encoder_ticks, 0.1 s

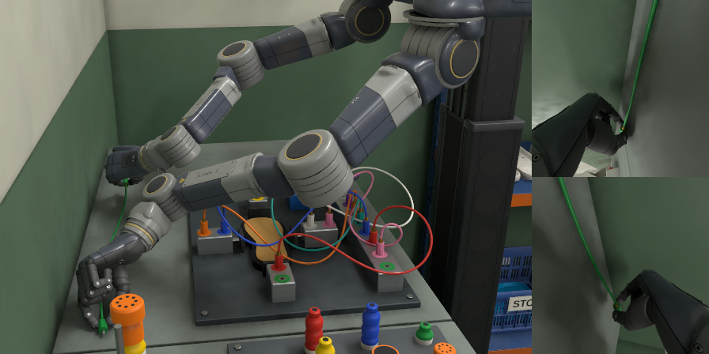R joints 4 68 -101 52 16 -86 54, 642 -165 41, 5 -76 -64, 99 -2 10, 2, tips 12 34 125, 16 58 126, 7 45 63, -10 43 56, -22 41 51. L joints 24 61 -96 51 3 -74 48, 653 330 11, -2 77 -64, -99 -11 -10, 0, tips 13 -36 123, 16 -59 124, 7 -44 65, -10 -40 58, -21 -41 53. Torso joints 591. Base. Camera 525 1190 593, -14 -92 -38, -99 15 0
2090,2824,894,2636,2231,1075,2664,2,12,34,125,16,58,126,7,45,63,-10,43,56,-22,41,51,2317,2746,956,2626,2078,1207,2598,0,13,-36,123,16,-59,124,7,-44,65,-10,-40,58,-21,-41,53,591,0,0,2048

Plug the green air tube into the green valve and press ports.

2090,2825,894,2637,2231,1074,2664,0,15,46,122,17,48,123,7,45,63,-10,42,57,-21,41,52,2322,2746,956,2633,2080,1206,2596,0,18,-49,119,18,-46,119,7,-44,63,-10,-41,57,-21,-42,51,591,0,0,2048
